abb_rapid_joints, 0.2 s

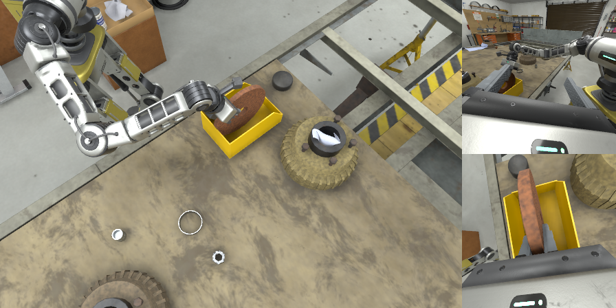R joints 51 47 -37 90 -106 77 -18, 564 -243 146, 40 41 -82, 70 -71 -1, 16. L joints 53 33 -23 90 -48 85 -62, 434 95 364, -25 -97 -7, -95 26 -18, 110. Torso joints 415. Camera 605 -778 969, -4 42 -91, 99 11 1
T_ROB_R: MoveAbsJ [50.8,46.5,-36.6,89.6,-106.3,77.2,-18.2], vmax, fine, tool0;
T_ROB_R: g_MoveTo 15.8;
T_ROB_L: MoveAbsJ [53.5,32.9,-22.7,89.6,-48.5,85.2,-62.2], vmax, fine, tool0;
T_ROB_L: g_MoveTo 110.0;
Set_torso [414.6];

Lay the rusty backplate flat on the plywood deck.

T_ROB_R: MoveAbsJ [51.1,46.5,-36.6,89.5,-106.0,77.4,-18.3], vmax, fine, tool0;
T_ROB_R: g_MoveTo 0.0;
T_ROB_L: MoveAbsJ [53.5,32.9,-22.6,89.6,-48.5,85.2,-62.2], vmax, fine, tool0;
